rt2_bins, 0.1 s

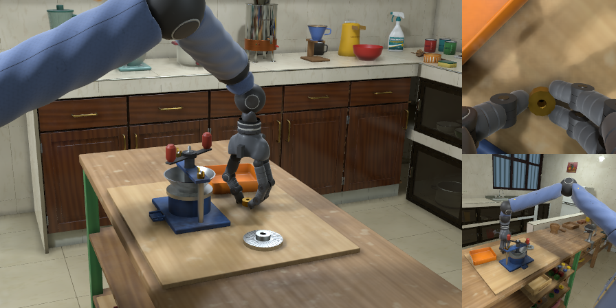R 875 -48 34, 0 1 -100, 56 -83 0, 20, tips 0 -22 177, 15 20 178, -15 22 178. Base. Camera 207 -1338 616, 41 86 -30, 90 -43 2

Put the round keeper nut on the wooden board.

0 128 128 132 128 128 128 211 128 127 128 128 129 128 128 130 128 128 128 128
